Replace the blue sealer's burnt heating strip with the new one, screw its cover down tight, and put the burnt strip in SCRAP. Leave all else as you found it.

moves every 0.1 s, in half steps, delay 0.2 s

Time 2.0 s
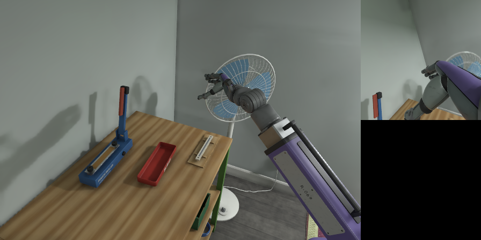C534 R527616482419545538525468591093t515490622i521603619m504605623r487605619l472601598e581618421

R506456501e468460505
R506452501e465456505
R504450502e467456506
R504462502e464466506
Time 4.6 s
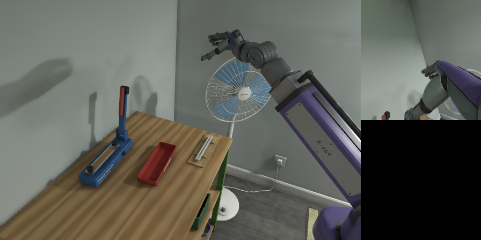C534 R527578482419545538525468591093t515490622i521603619m504605623r487605619l472601598e581579420

B544486500
B550484500
B553482500
B553482500
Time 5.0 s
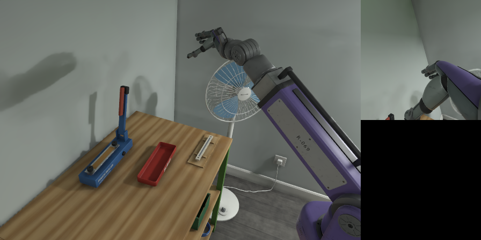C534 R513578488419545538525468591093t515490622i521603619m504605623r487605619l472602598e567579426

B548484500
B541487501
B530490501
B517494500
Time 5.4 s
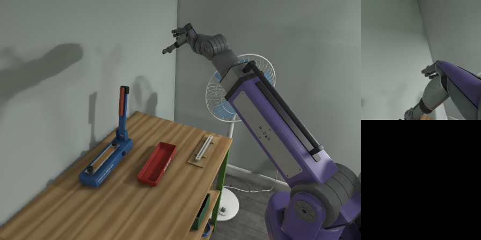C534 R491579497419545538525468591093t515490622i521603619m504605623r487605619l472602598e546579435

hold
hold
hold
hold
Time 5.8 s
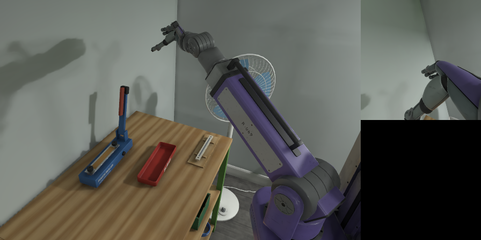C534 R483578500419545538525468591093t515490622i521603619m504605623r487605619l472602598e538579438

hold
R503500500
hold
hold
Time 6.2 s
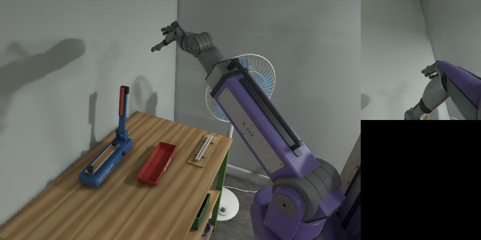C534 R483578499419545538525468591093t515490622i521603619m504605623r487605619l472602598e538579438

hold
R504500499
Ri501500500r500495501l500499500
Rm501500500r500474502l501486506
Ri502500500m502500500r501442488l504458504
Rm502500500r503436465l508440486
Rr504455462l508448469
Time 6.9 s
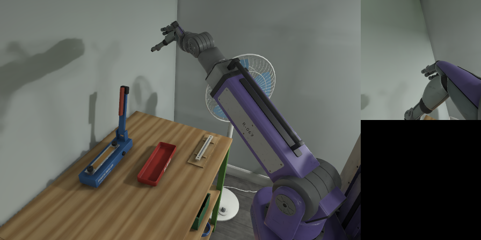C534 R483578499419545538525468591093t515490622i522603619m504605623r487597621l472598600e538579438

Rr503482470l507472469
Rr501497490l503492485
Rr500499497
R500504500t500503500i500498501m500497500r500499496l501499496
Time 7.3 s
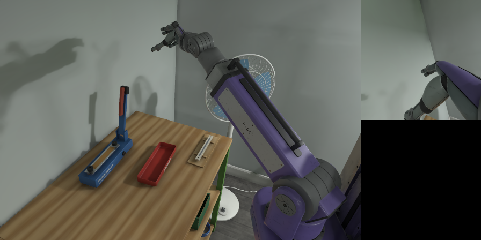C534 R483578499419545538525468591093t515490622i523603619m506605623r491533585l480535578e538579438

R490514498499498496500t500507500i500494502m500493500l501499496
R475526495500496490500t500510500i500492503m500490500
R461538490500494484500t500511500i500490503m500489500
R447552486501492482500t500511500i500490502m500489500
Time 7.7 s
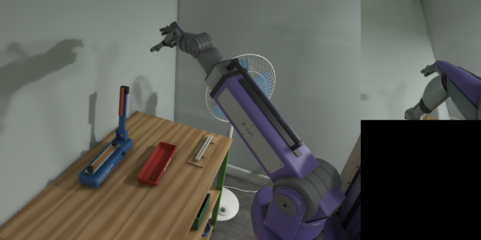C534 R482579499420546538524468591093t515493622i523601620m506602623r491532580l481533572e537579437

R438564481500488477500t500511500i500489501m500489500
R430572474500488474500t500510500i500489501m500489500
R429574470500486474500t500508500i500489500m500489500
R430574467500486474500t500506500i500489500m500489500
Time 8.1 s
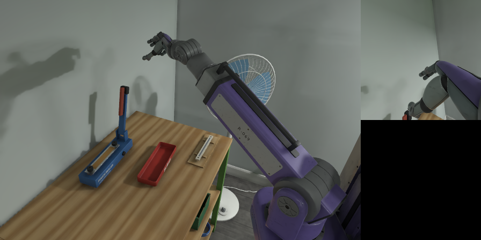C534 R471590496424556534515465592067t515506622i523588623m506588623r491532579l481532571e528584437

R435572468500486474500t500505500i500492500m500495500
R438570465500486474500t500506500i500497500m500495500
R440572464501486473500t500507500i500498500
R439576459501486473500t501509498i500492499m500491498r500499498l501500499
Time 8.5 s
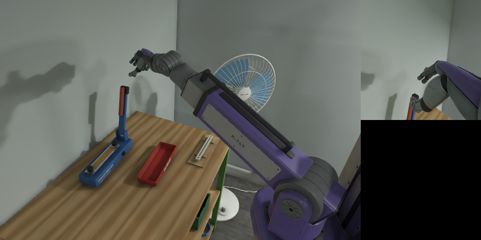C534 R457605489433569528500463593045t515515622i523575623m506576623r491532579l481532571e516591434

R440576458500486474500t500496500i500499500m500499500r500500499l501500500
R444574456501484476500t499497500
R448574455501484476500t499499501
R449576453500484474500
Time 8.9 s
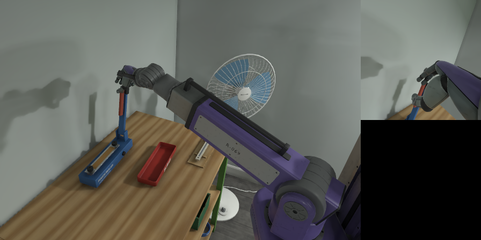C534 R444621481444580523484463592032t516523621i523570623m506570622r491531578l482532570e504598431

R448578452501484473500t500503500
R450580451501484473500
R454582450500484474500
R458582452500484474500
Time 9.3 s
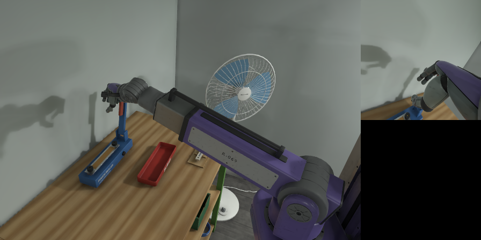C534 R433637471458589518468466588036t515521622i523573623m506573623r491531578l482532570e493606426

R460582450497484474500
R463586451496484473500
R464588452494484474500
R468586457493484475500
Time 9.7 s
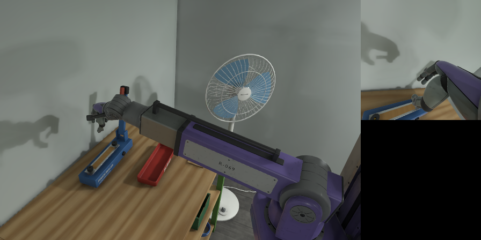C534 R424654460473595515453473584036t515522622i523573623m506573623r491531578l482532570e482615420

R473580463491486476500
R479572471490488478500
R483558483488492482500
R491544492487496487500
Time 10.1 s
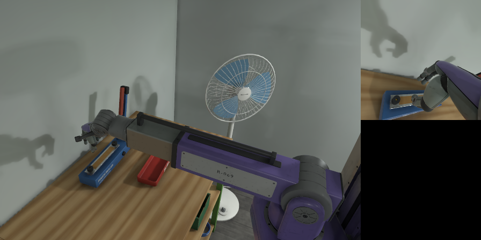C534 R418672451489599509440487579036t515522622i523573623m506573623r491531578l482532570e471624417

R496528498491498492500
R498516501495498497500
hold
hold
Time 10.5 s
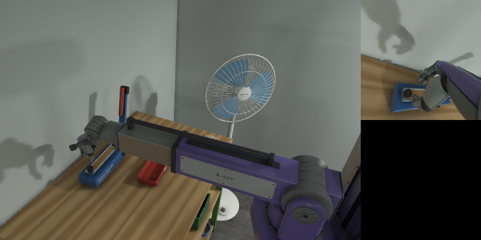C534 R416681448499600501437499577036t515522622i523573623m506573623r491531578l482532570e465629419

R503500500
hold
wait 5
R504516499500516500500
R506530501500532500500
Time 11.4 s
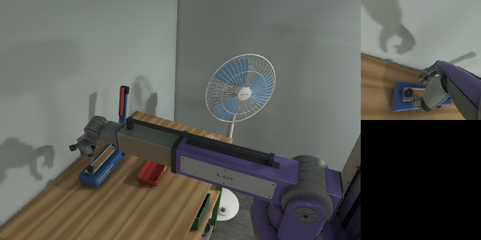C534 R415682448500600500436500577036t515522622i523573623m506573623r491531578l482532570e464630419

R503534500500536500500
R502528499500534500500
R504524499500526500500
R504518499500522500500
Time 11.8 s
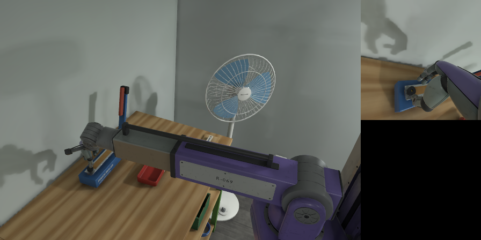C534 R416687448500600500452500588036t515522622i523573623m506573623r491531578l482532570e461633417

R503510500500528500500
R500504500500542500500
R500500500500566500500
R501500502499586498500
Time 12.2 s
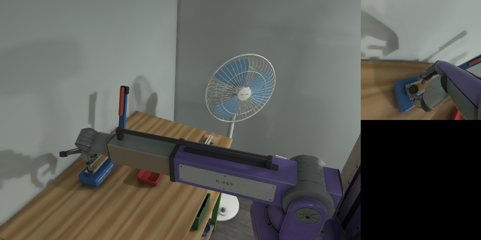C534 R416691448500600500471500596036t515522622i523573623m506573623r491531578l482532570e457637415

R500500500499596498500
R500500500499598498500
R501498502502596499500
R501498502500586497500
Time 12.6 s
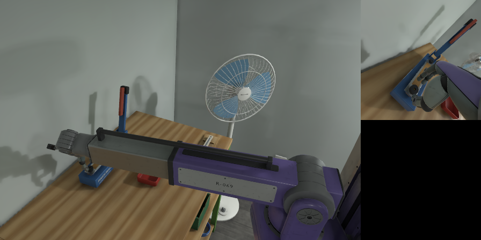C534 R416691448499600500530501596036t515522622i523573623m506573623r491531578l482532570e443636413

R503500500499556498500
hold
R503500500499504498500
hold
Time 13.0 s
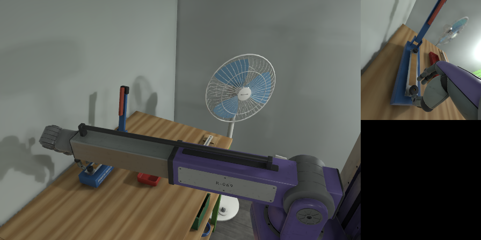C534 R416691448499600501571500570036t515522622i523573623m506573623r491531578l482532570e428636418

hold
R501510502t500501500i500499500m500499500
R500520503t501510498i500495500m500495499r500499498l501500499
R500524503t500502500i500498500m500498500r500500499l500500501
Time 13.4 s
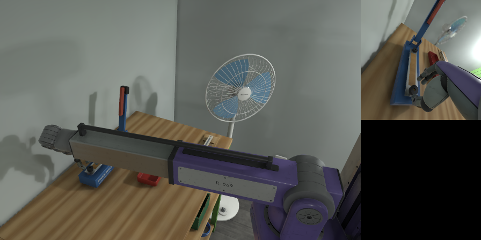C534 R416691448500600500572500570036t515522622i523573623m506573623r491531578l482532570e427636418

R501522502t500507498i500496499m500496499l501500500
R503516500t499497501i500501500m500501500r500500501l500500501
R502512499
hold
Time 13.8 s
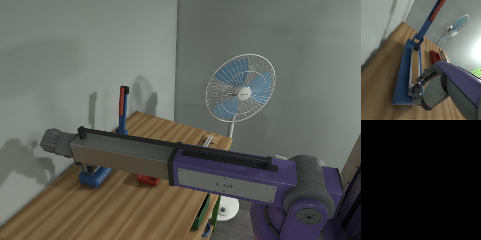C534 R416695448500600500572500570026t515528621i523569623m506569622r491531578l482532570e427640419

Rr500500499
Rr500500499
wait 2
Rt500504500i500496500m500498501
R501502502500498500500t500506500i500494500m500496501
R501502502500496500500i500494500m500496500
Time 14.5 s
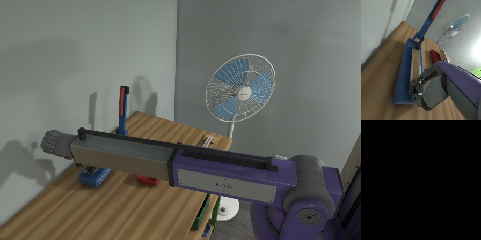C534 R416696448500600500572500570031t515525622i523571623m506570622r491531578l481532571e427641418

R503500500500492500500t500505500i500494500m500494500
R503500500500478500500t501503499i500498500m500498499
R503500500500458500500t501511496i500495499m500495498r500499497l501500498
R503500500500428500500t502519493i499491498m500492497r500499496l502499496
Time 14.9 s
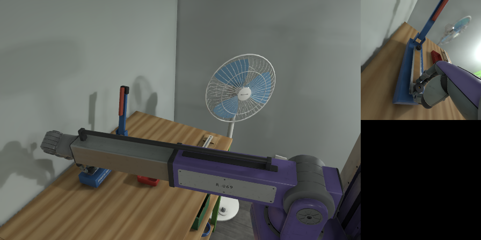C534 R416696448500600500568500573021t515529623i524565623m506565623r491531578l481532571e428641418

R503500500500404503500t501522491i499490497m500490496r500499496
R504498502500392503500r500499496l502500496
R504498502501388502500t500522491i498489497m500490496r500499496l502500496
R504498502501388502500r500499496
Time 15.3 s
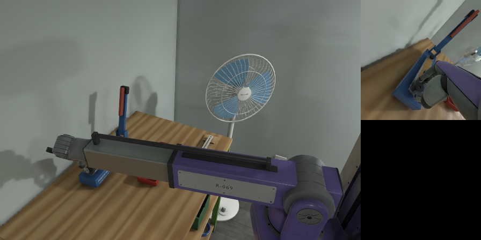C534 R415696448500600499522501598017t516531622i524563623m506564622r492530575l483531567e439641413

R504498502501388502500r500499496l501499496
R504498502500388503500
R504498502500388503500r500499496l500499496
R504498502500390503500
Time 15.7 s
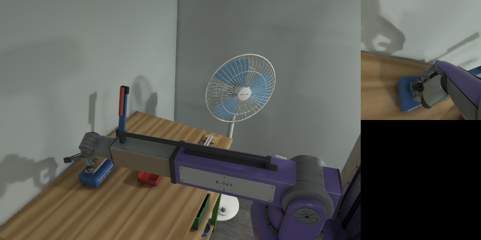C534 R416696448501600500446501584017t516532621i524563623m506564622r492529571l484531562e459641416

R504498502500388503500t499520492m499489496r500499496l500500498
R503500503498388501500
R503500503498388501500r500500496l500501499
R503498503497388503500
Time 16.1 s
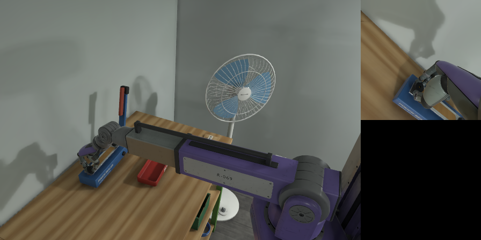C534 R416696448501600501403501523017t516532621i524563623m506564623r492528567l483530558e470641430

R501498502496388501500
R501498502497388500500
R501498502497388500500
R501498502497392500500
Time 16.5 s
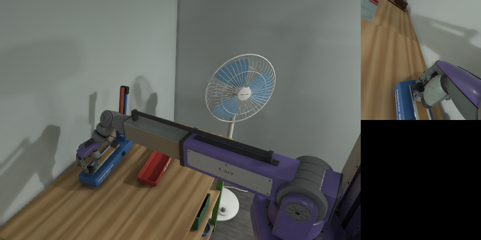C534 R416696448500600501414501448017t515532621i524563623m505564623r492528565l483531557e465641449

R501498502497404500500
R501498502499440498500
R501498502499474498500
hold
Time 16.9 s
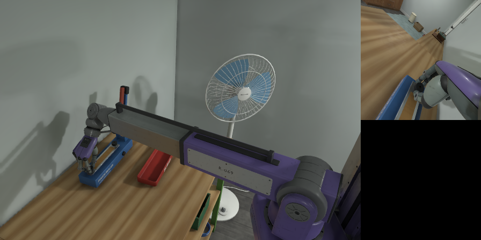C534 R416696448499600500468500405017t515532621i524563623m505564623r492528565l483531557e449641461

Rt499513496i499492499m501492497r500501498l501500500
hold
Rt500507498i499496499m500496498r500500499
R503500500500502500500t500501500i499500500m499500500r500499501l500500501
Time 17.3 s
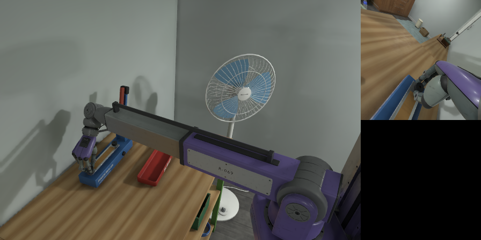C534 R416696448500600500473500404017t515532622i524563623m506564623r492528565l483531557e445641462

R503500500500506500500t500500499i500501500
R503500500500510500500i500501500m500501500
R501500502500526500500t501500500i500501500
R501500502500554500500t501499500i500502500m500501500
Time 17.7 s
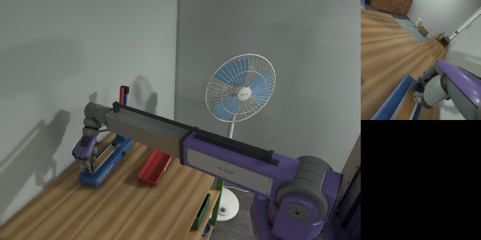C534 R416696448500600500470500405020t514530622i524564623m505566623r492528566l483531557e446641462

R503500500500582500500t501496500i500504500m500504500
R502500499501602502500t500497500i499504499m500503500
R502500499501614502500
R503500497501618502500t500499500i500501500r499501505l499501504
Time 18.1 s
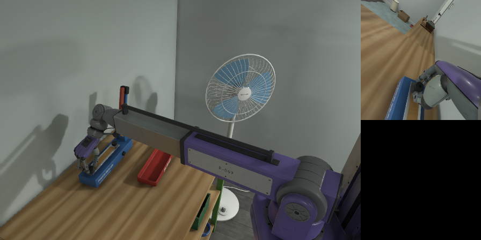C534 R416696449501600500433500425025t515528622i524567623m506569623r492528566l483531557e454641459

R504500499501618502500t500499500l500500505
R503498497501618502500r499503509l500501510
R500498497503616500500m501500500r500501504l500500507
R500498497504616502500r500501503l500501504
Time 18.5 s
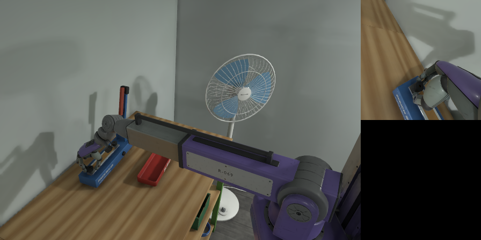C534 R416696449501600499400501498028t515526622i524569623m506569623r492529570l482531561e468641443

R500498497504614502500r500501503l500501502
R500498497503616500500l500501502
R500498500504618499500l500501502
R498500501503618497500r500501501l500500504
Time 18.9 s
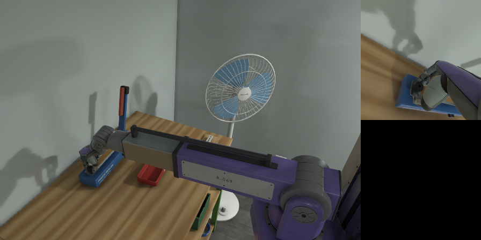C534 R416696448500600498429501571028t515526622i524569623m507569623r491530576l482532567e467641424

R500500500503620497500l500500503
R500498500503620497500l500500502
R500498500503620497500
R500498500500618497500
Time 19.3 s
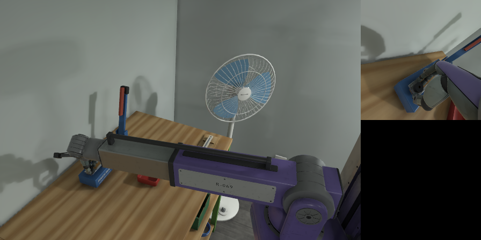C534 R416696448499600499504501600028t515526622i524569623m507569623r491532578l482532570e450641414

R500500500500596497500
R501498502499554496500
R503500500
hold
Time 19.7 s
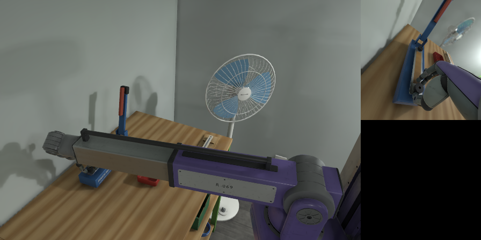C534 R416696448499600501569500572028t515526622i524569623m507569623r491532578l482532570e430641417

hold
R502500499500498500500t500501500i500498500m500498500
Rt500504500i500494500m500495500
R503500500500496500500m500495500
R501500502500492500500t500501500i500495499m500495500
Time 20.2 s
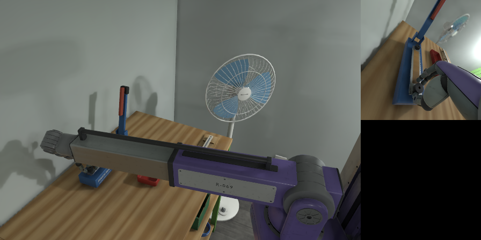C534 R416696448500600500572500570028t515526622i524569623m507569623r491532578l482532570e427641419

R501500502500476500500t500503499i500498499m500499499
R503500500500458500500t501511497i499495499m499497498r500499497l501500498
R503500500500428500500t502519493i498492498m499493496r500499496l501499496
R503500500500404500500t502522492i498490497m499491496r500499496l502499496
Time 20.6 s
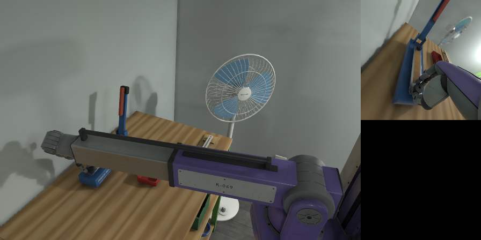C534 R416696448500600500566500575021t515527622i524563623m507564623r491532578l482532570e429641418

R503500500501392502500i498488497r500499496l502499496
R503500500500388503500t501520493r500499496l501500496
R504500502500388503500r500499496l501499496
R504500502500388503500i499487497r500499496l501499496
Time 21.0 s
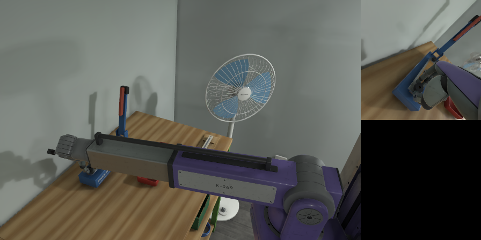C534 R415696448501600500512500599017t516530621i523563623m505562621r492531575l483531565e444641413

R504500502500388503500t500519493r500499496l501500496
R503500500500388503500
R503500500500390503500r500499496
R504500502500390503500r500499496l500500498
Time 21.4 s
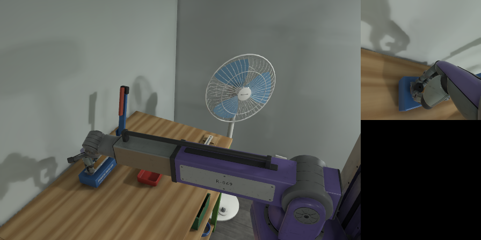C534 R416696448501600499438501579017t516531621i524563623m505562621r492529570l484530560e463641419

R504500502498388501500
R504500502498388501500m500492497r500500496
R504500502498386501500
R504500502498388501500
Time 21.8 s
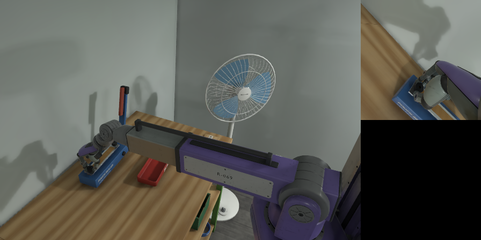C534 R416696448501600501401501514017t515531621i524563623m505562621r492528566l484531557e470641435

R503500503497388500500
R503500503497388500500
R503500503497394500500
R503500503499404498500
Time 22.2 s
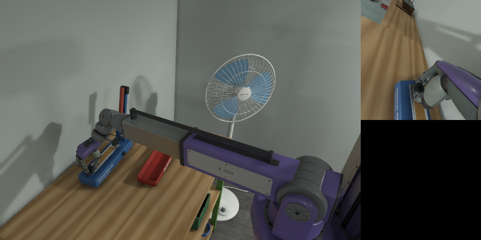C534 R416696448500600501420501440017t514531621i524563623m506563622r492528565l484531556e461641453

R501500502499438498500
hold
hold
R504500502499500498500
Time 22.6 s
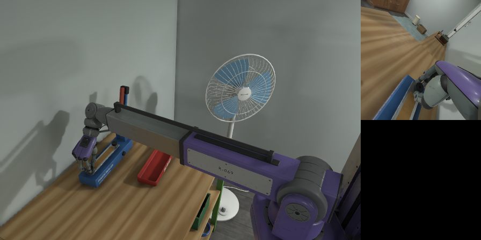C534 R415696448499600501471500404017t514531621i524563623m506563622r492528565l484531556e446641462

hold
Rt504519493m500491497r500501498
Rt502510497i499494498m500495498r500500499
Rt501500500i500501500m500500499r500500501
